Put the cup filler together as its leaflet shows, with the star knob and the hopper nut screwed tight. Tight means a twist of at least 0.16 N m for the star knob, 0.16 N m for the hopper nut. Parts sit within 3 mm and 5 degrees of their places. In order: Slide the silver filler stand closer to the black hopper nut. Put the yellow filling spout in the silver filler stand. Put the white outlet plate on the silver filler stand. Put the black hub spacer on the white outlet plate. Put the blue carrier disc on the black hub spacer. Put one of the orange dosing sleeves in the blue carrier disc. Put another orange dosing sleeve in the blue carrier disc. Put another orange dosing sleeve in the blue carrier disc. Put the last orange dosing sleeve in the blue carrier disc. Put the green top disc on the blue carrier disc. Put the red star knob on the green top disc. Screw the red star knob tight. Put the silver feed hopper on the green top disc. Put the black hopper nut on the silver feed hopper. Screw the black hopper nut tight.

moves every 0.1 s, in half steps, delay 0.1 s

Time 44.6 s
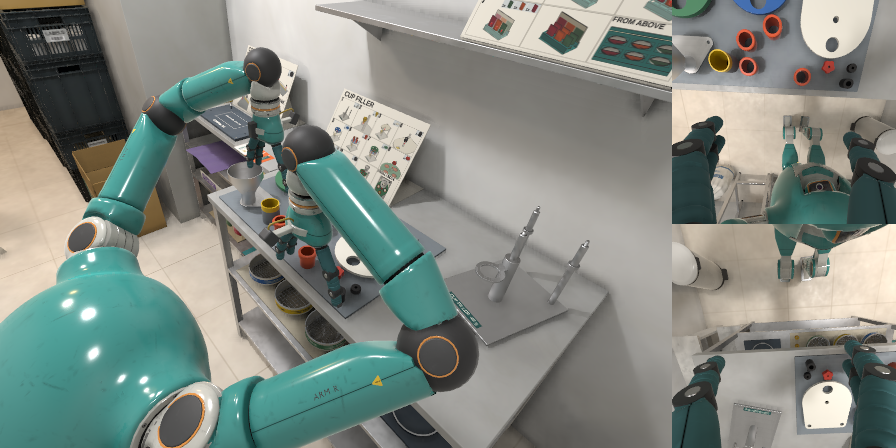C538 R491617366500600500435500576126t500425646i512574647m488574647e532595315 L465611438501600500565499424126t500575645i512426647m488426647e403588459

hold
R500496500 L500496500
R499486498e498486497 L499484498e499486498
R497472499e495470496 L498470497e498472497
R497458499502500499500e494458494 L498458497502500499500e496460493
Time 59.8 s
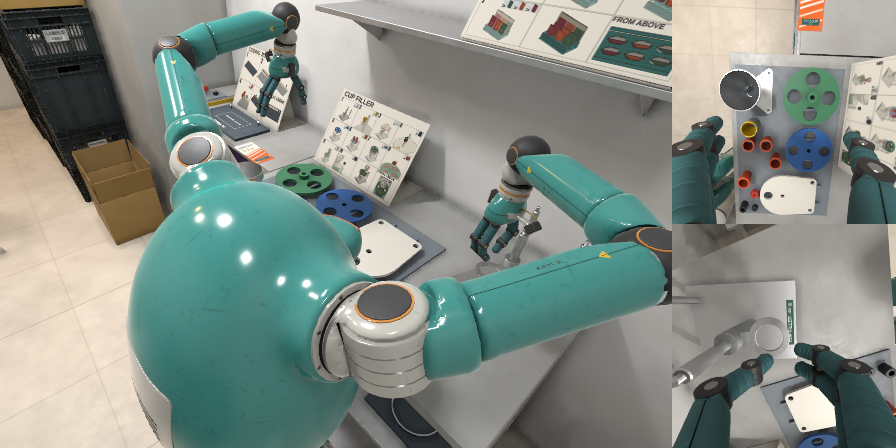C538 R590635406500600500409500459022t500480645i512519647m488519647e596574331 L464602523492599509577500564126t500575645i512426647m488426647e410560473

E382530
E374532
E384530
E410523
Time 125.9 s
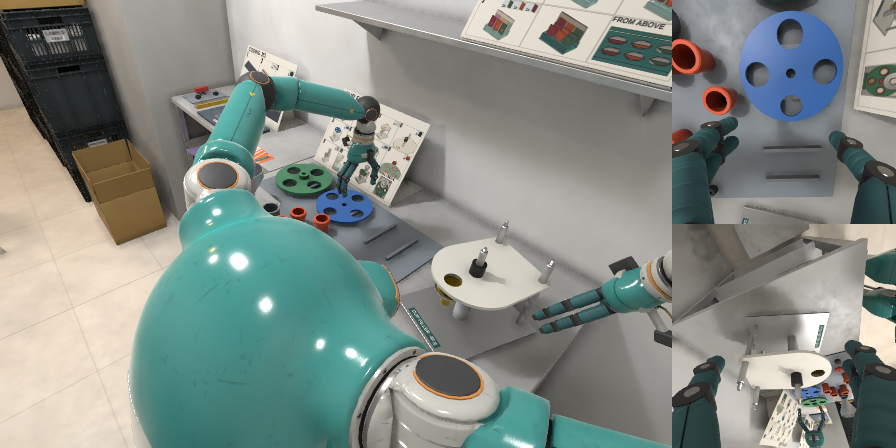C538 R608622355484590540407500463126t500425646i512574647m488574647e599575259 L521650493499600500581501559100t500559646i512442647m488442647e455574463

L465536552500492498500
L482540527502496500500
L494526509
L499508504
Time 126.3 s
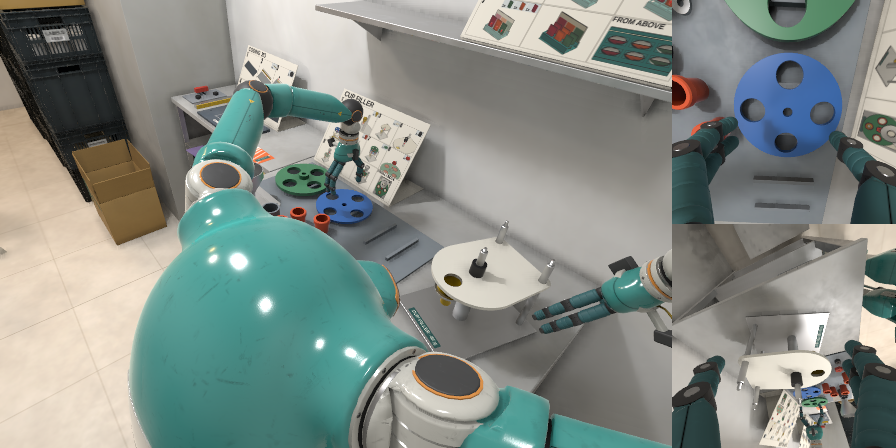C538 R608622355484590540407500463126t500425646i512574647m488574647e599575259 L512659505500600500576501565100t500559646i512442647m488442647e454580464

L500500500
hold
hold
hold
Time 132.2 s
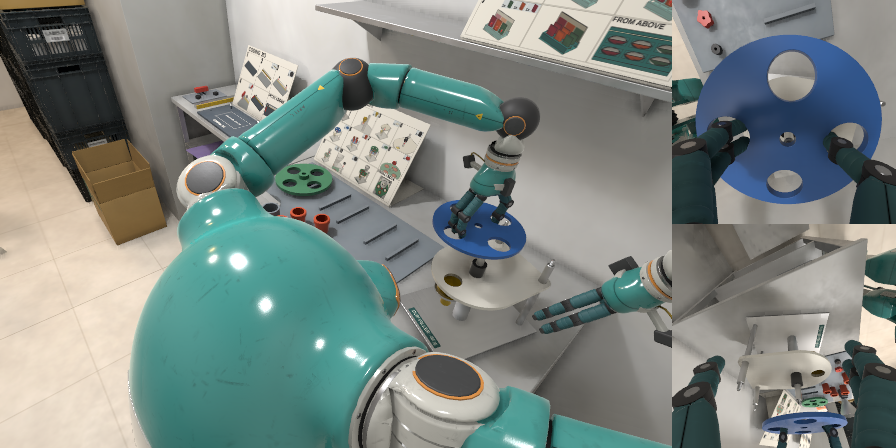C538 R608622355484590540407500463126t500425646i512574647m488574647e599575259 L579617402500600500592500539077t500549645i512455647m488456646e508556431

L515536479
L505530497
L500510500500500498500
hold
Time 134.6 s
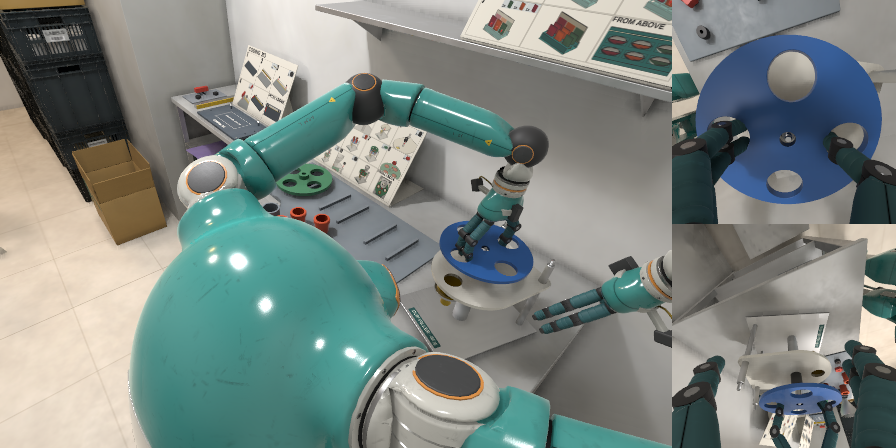C538 R608622355484590540407500463126t500425646i512574647m488574647e599575259 L582627398499600500593501537077t500549645i512455647m488456646e514562427

hold
L500500500
hold
hold
L500514500
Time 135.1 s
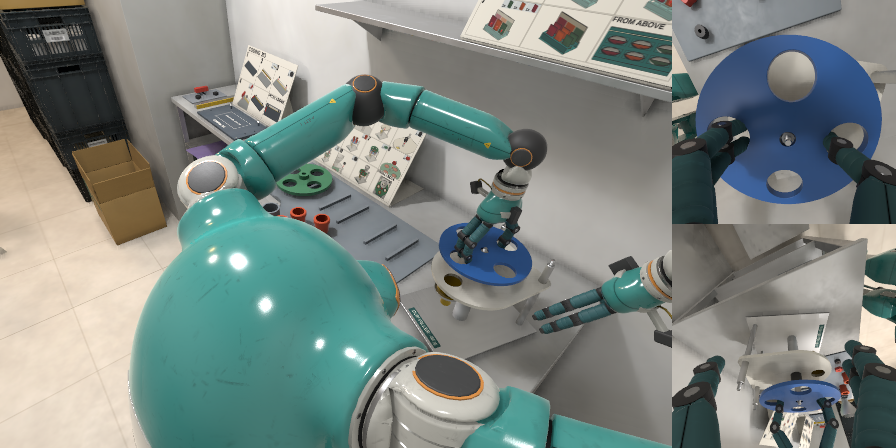C538 R608622355484590540407500463126t500425646i512574647m488574647e599575259 L582628398499600500593501537077t500549645i512455647m488456646e514562427

L500528500
L500532500
L500524500
L500518500
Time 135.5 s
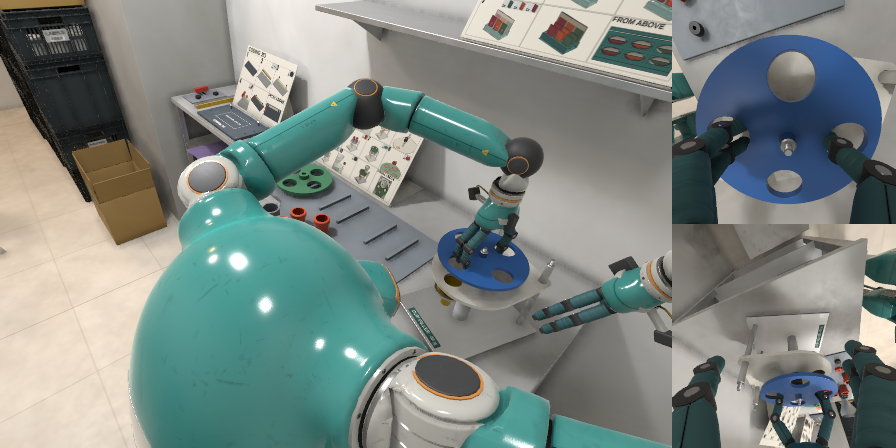C538 R608623355484590540407500463126t500425646i512574647m488574647e599575259 L583633398499600500593501537077t500549645i512455647m488456646e515565427

L500514500
L498508500
hold
L500500500
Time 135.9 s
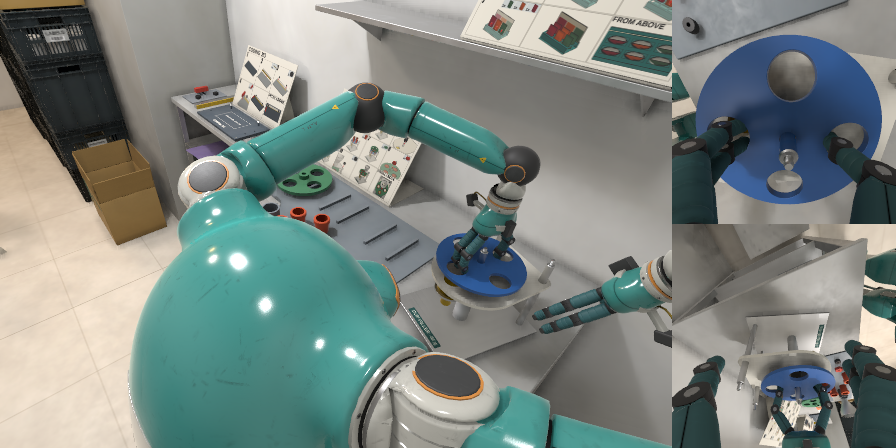C538 R608622355484590540407500463126t500425646i512574647m488574647e599575259 L582636398499600500593501537077t500549645i512455647m488456646e515566428

hold
Lt500470496i500523497m500525496
Lt500490500i500508500m500509500
Lt500501500i500499500m500499500
Lt500502500i500498500m500498500
Lt500503500i500497500m500497500
Lt500503500i500496500m500496500
Lt500508500i500490500m500489500
Lt500506500i500489500m500488500
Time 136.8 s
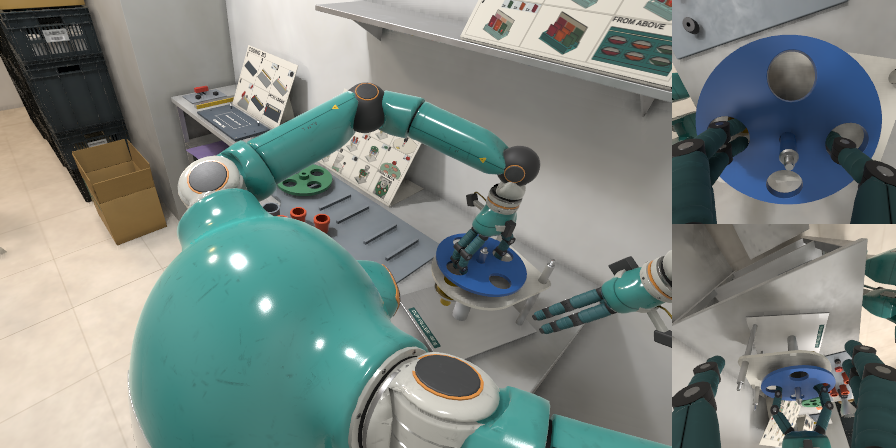C538 R608622355484590540407500463126t500425646i512574647m488574647e599575259 L583636398499600500593501537084t500553645i512451647m488452647e515566428

Lt500503500i500493500m500492500
Li500498500m500498500
Li500501500m500501500
Lm500502500
hold
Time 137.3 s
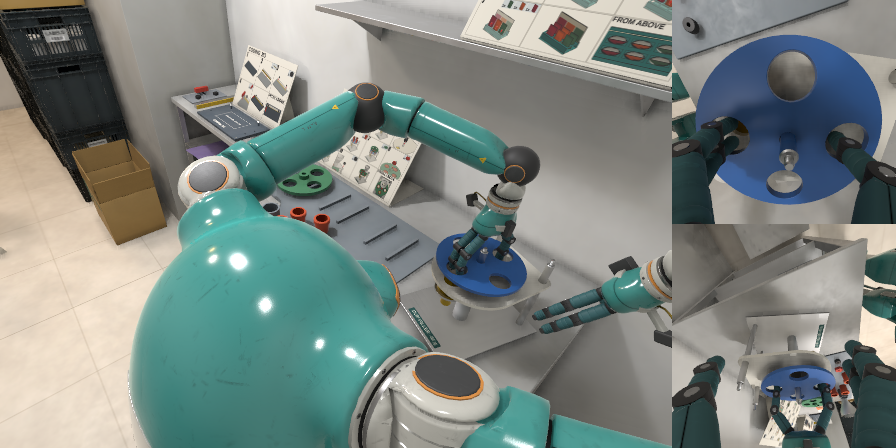C538 R608622355484590540407500463126t500425646i512574647m488574647e599575259 L582636398499600500593501537098t500557645i512443647m488442647e515566428

Lm500501500
hold
L500496500t500496500i500503500m500504500
L500476500t500488500i500511500m500512500
L496450501500502500500
L478434510500504500500t500491500i500511500m500512500
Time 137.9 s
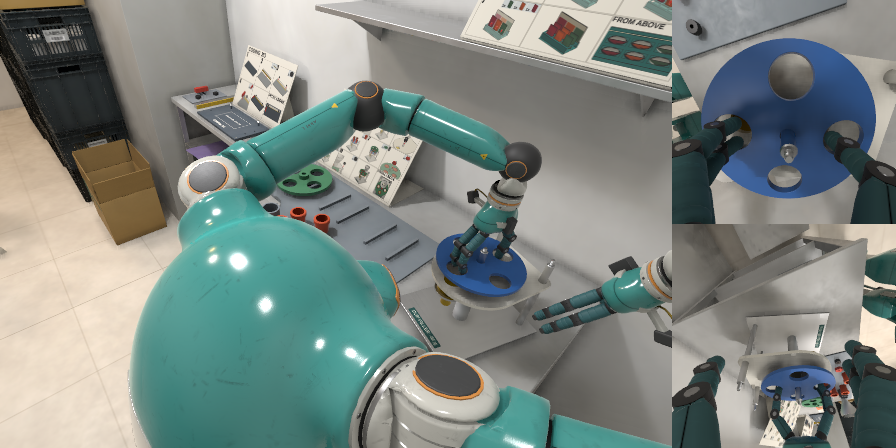C538 R608622355484590540407500463126t500425646i512574647m488574647e599575259 L582631398500600500593501537080t500549645i512451647m488452647e514564428

L455438519500506500500t500495500i500504500m500505500
L428468532500508500500t500497500i500504500m500504500e438462550
L408504540500510500500t500504501m500503500e425478564
L401522545500510500500t500491500i500513499m500513499e418492569
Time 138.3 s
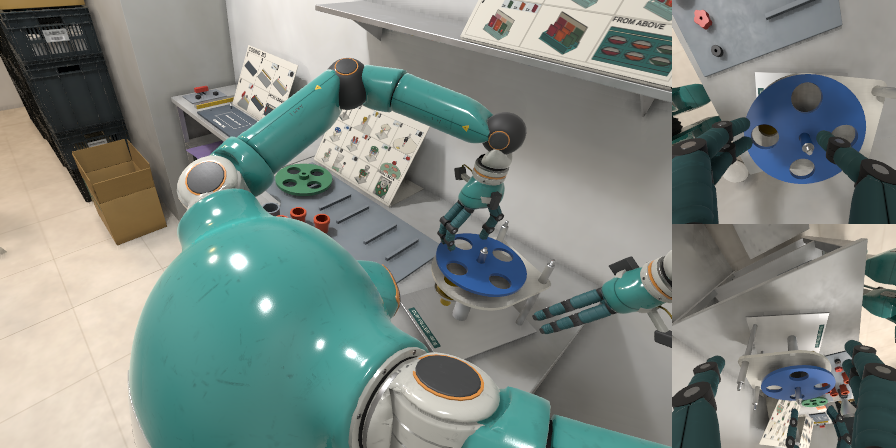C538 R608623355484590540407500463126t500425646i512574647m488574647e600575259 L568624404500600500595500531071t500545646i512456647m488458647e502557438

L401522543500512500500t500498500i500503500m500501500e416496560
L399526544500512502500
L399524544500512502500i500496500
L401524543500512502500t500501500
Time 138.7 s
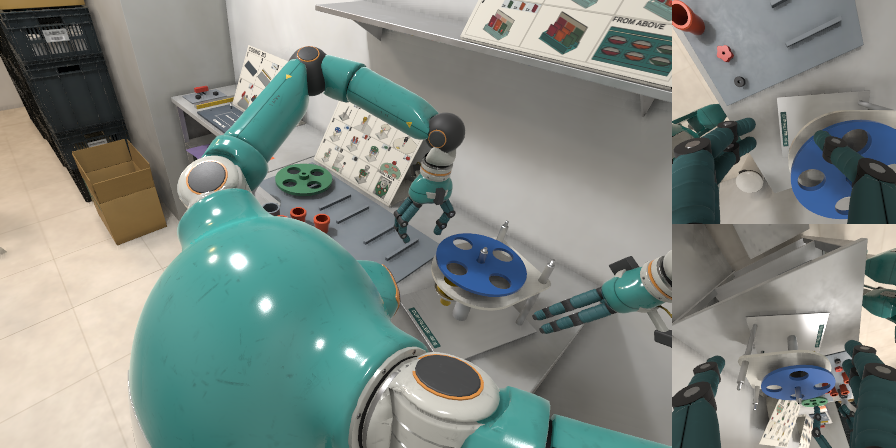C538 R608622355484590540407500463126t500425645i512574647m488574647e599575259 L546629414501600500597499523065t500542646i512460647m488460647e483557450

L399524542500512502500
L401524543500510502500
L401524543500510502500e395510523
L401522543500512502500e390510516
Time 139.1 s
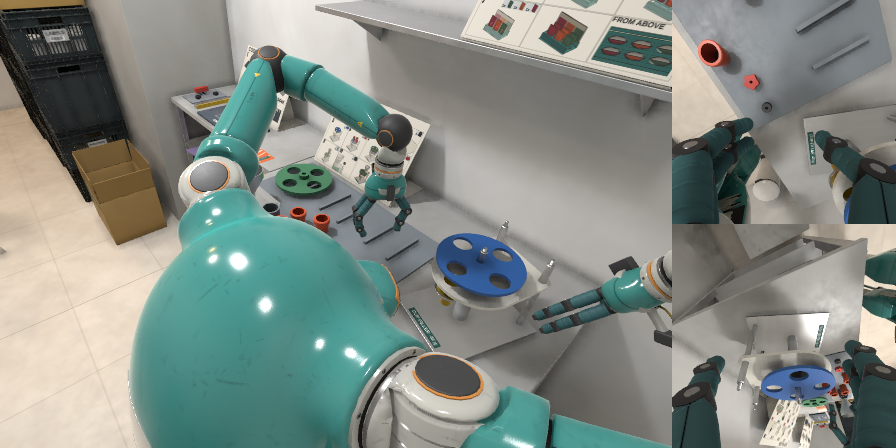C538 R608622355484590540407500463126t500425646i512574647m488574647e599575259 L524634423500600500599500515067t500543646i512459647m488459647e460559458

L401522543500512500500e386514507
L401526543500512502500e384516500
L401524543500510502500
L406534539500510502500
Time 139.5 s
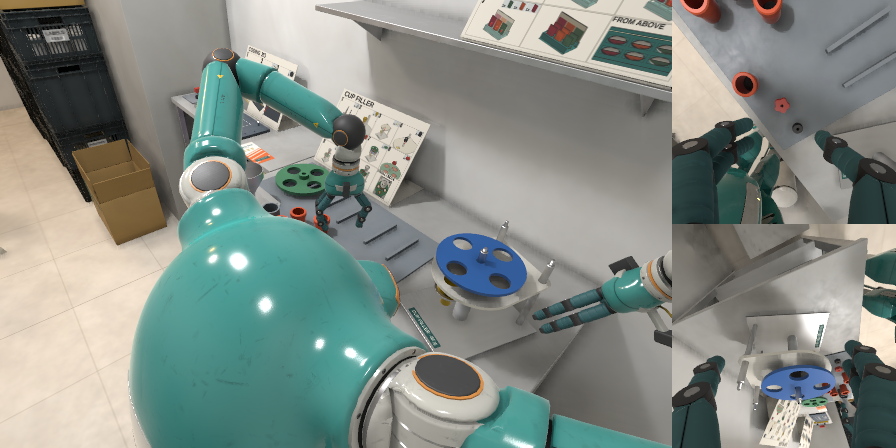C538 R608622355484590540407500463126t500425645i512574647m488574647e599575259 L506639431500600500600500507067t500543646i512459647m488459647e441562458

L417542536500510500500
L435558527502510500500
L455568519502508500500
L475566511
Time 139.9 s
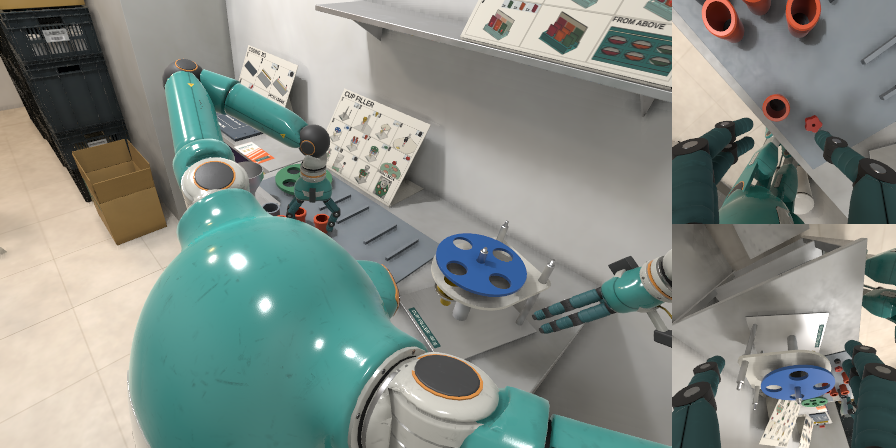C538 R608622355484590540407500463126t500425646i512574647m488574647e599575259 L489650438500600500600500499067t500543646i512459647m488459647e421567454

L489556506500502500500
L496534501
hold
hold
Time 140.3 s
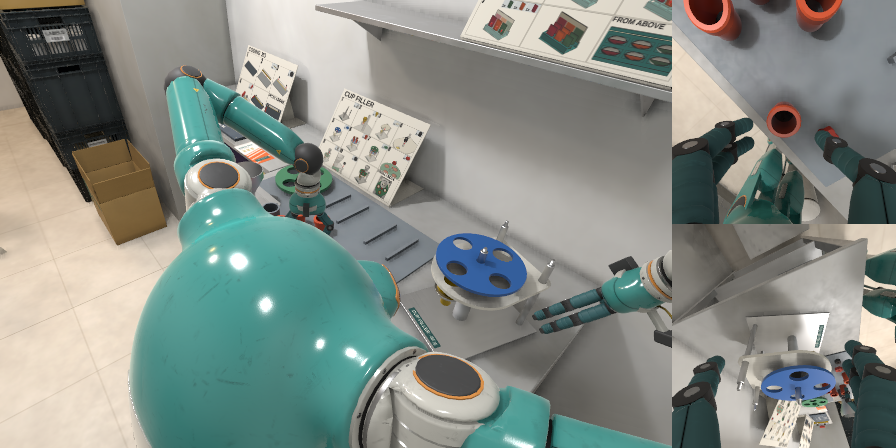C538 R608622355484590540407500463126t500425645i512574647m488574647e599575259 L487660439500600500600500498067t500543646i512459647m488459647e420570455

hold
hold
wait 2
L502516500
L502532500
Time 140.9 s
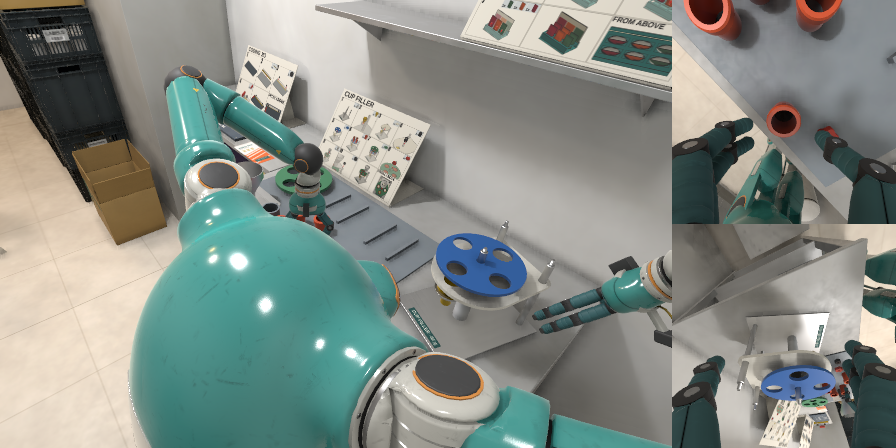C538 R608622355484590540407500463126t500425646i512574647m488574647e599575259 L487661439500600500600500498067t500543646i512459647m488459647e421571456

L500538500
L500536500
L500532500e519506508
L500526500
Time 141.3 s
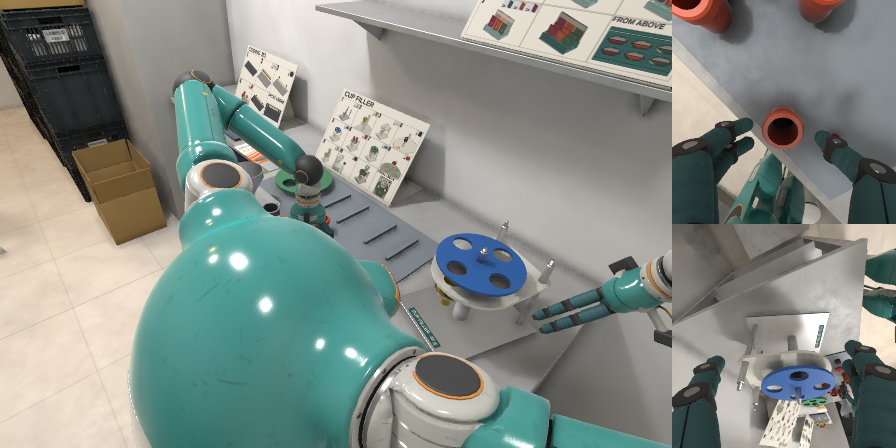C538 R608622355484590540407500463126t500425646i512574647m488574647e599575259 L487669439500600500600500498067t500543646i512459647m488459647e425573458

L500514500
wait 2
L500500500
Lt500496500i500504500m500504500
Lt500488500i500512500m500512500
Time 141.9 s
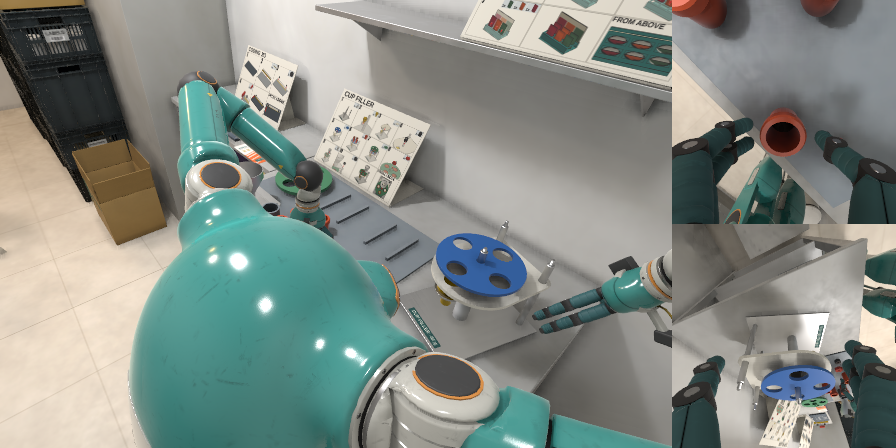C538 R608622355484590540407500463126t500425646i512574647m488574647e599575259 L487671439500600500600500498067t500543646i512459647m488459647e426574458

Lt500488500i500512500
Lt500488500i500512500m500512500
Lt500498500i500501500m500501500
Lt500495499i500503499m500504499
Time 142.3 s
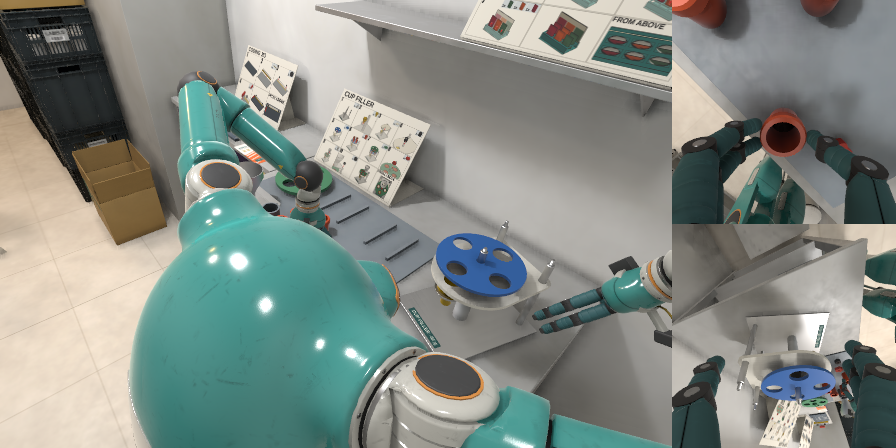C538 R608622355484590540407500463126t500425645i512574647m488574647e599575259 L487671439500600500600500498045t500532646i512469647m488470647e426574458

Lt500489497i500508498m500508498
Lt500484495i500512497m500512497
hold
Lt500485496i500513497m500513497
hold
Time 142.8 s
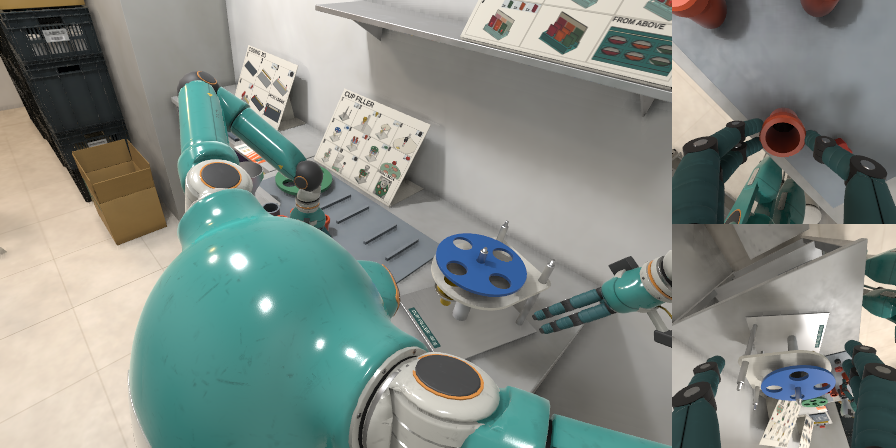C538 R608622355484590540407500463126t500425646i512574647m488574647e599575259 L487671439500600500600500498042t500530645i512470646m488471646e426574458

hold
L502474500500502500500
L504444499
L509418496500502500500
L520404494500504502500
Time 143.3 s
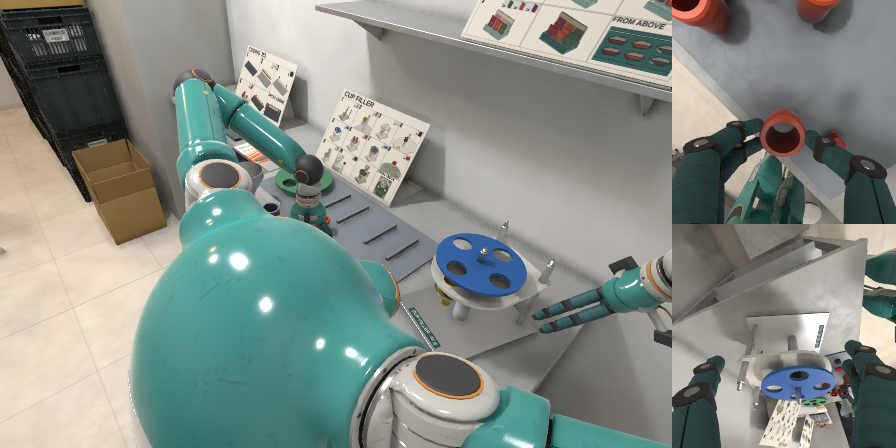C538 R608622355484590540407500463126t500425646i512574647m488574647e599575259 L488663439501600500600499497042t500530645i512470646m488471646e422570456

L535400491500506502500
L550406486500506500500
L566420479500506500500e559468510
L579430476500506502500e583464513
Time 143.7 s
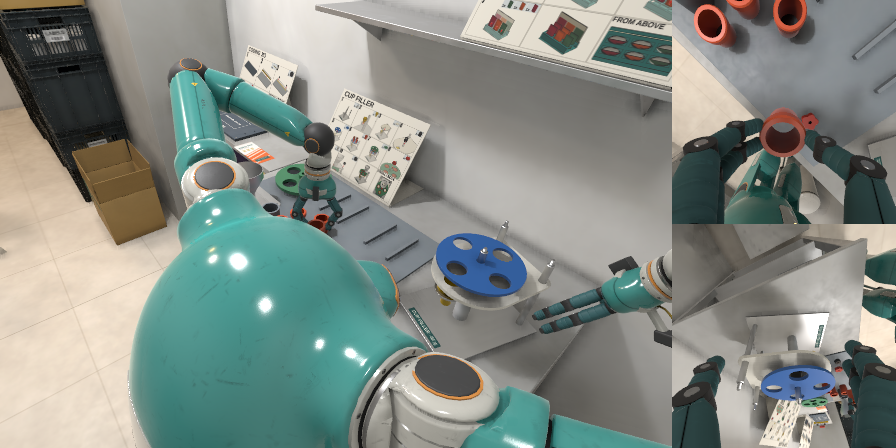C538 R608622355484590540407500463126t500425645i512574647m488574647e599575259 L494644437500600500600500493042t500530645i512470646m488471646e425566456

L589444474500506502500
L596456471500506500500
L598464470500506500500
L601468468498506500500
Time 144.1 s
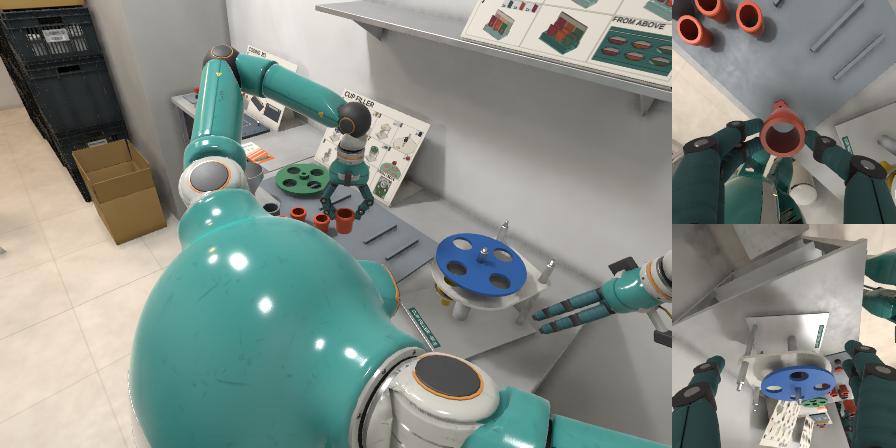C538 R608623355484590540407500463126t500425646i512574647m488574647e599575259 L515630430500600501599500488042t500530645i512470646m488471646e451558458

L601470468498506498500e603482485
L601472468500508498500e599482478
L601472468500508498500e598488472
L601470468500506498500e595492467
